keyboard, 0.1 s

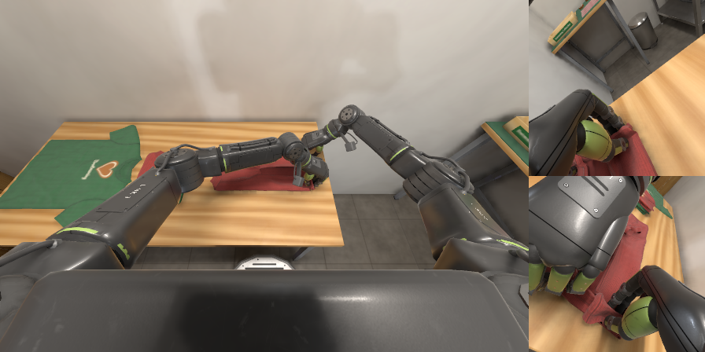R 176 578 446, -1 100 0, -100 -1 0, 8, tips 14 30 125, 21 52 126, 4 52 126, -12 49 122, -28 53 109. L 180 578 326, 1 100 1, -100 1 1, 7, tips 15 -33 125, 21 -54 126, 4 -55 126, -13 -49 122, -28 -54 109. Base. Head 0 58. Camera 597, 0 85 53, 100 0 0

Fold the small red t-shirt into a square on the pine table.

R> a1 x8 thumb 0 3 -1 L> a1 x7 thumb 0 2 0 index 0 -2 1 middle 0 1 0 little 0 1 0
